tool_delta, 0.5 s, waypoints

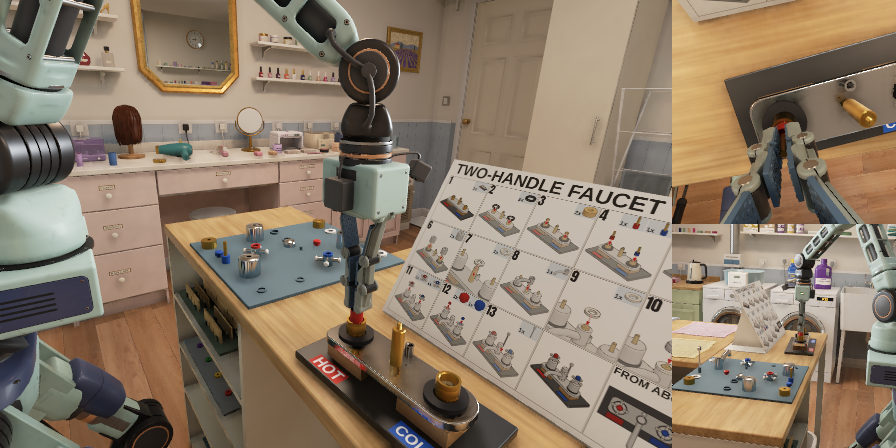R 39 252 463, 1 100 0, 64 -1 -77, 6. Base. Camera 362, 1 31 95, 100 -3 0

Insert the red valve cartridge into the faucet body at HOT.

R500500510500500500494 B500500500
